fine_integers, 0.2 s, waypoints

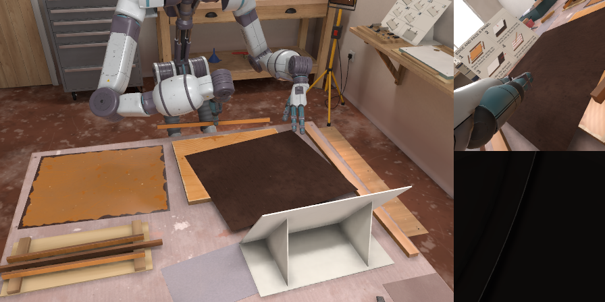R 370 -9 846, 0 -1 -100, -92 39 -1, 0, tips 22 47 153, 24 71 154, 9 56 79. L 497 314 825, 18 4 -98, -86 50 -13, 35, tips 72 -128 92, 37 -177 119, 6 -189 126. Base. Camera 1673 -551 1678, -74 34 -57, 40 91 2
36980,-897,84583,17270,-26189,148,0,2152,4669,15288,2425,7122,15440,870,5576,7913,49683,31355,82494,-14885,25652,-799,3493,7233,-12786,9170,3744,-17729,11949,631,-18909,12611,0,0,0

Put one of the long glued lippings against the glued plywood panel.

36187,2060,83283,18727,-25166,16,7,2329,5725,14970,2567,6074,15074,868,5493,7963,49679,31324,82504,-14882,25657,-845,3502,7215,-12792,9172,3765,-17706,11959,610,-18929,12585,0,-6,-1
